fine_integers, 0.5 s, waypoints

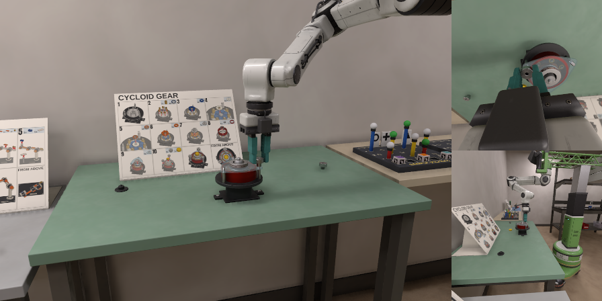R 562 266 118, 0 0 -100, -7 100 0, 25. Base. Camera -262 557 389, 93 -23 -28, -24 -97 -1
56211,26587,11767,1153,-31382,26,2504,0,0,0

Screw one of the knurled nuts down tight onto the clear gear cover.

56149,26626,11728,-15775,-27149,43,0,1,-26,-2
